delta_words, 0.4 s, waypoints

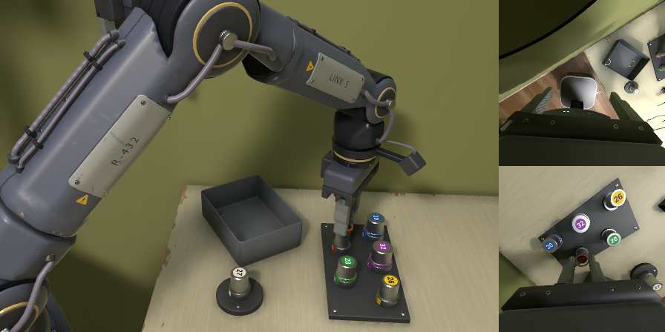R 155 515 632, 0 100 0, -53 0 -84, 26. L -180 300 772, 0 100 0, 78 0 -62, 110. Camera 586, 0 54 84, 100 0 0

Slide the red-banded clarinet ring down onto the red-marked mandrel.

R left 1 down 3 away 1 tipaway 0 close 25 L right 0 tipaway 0
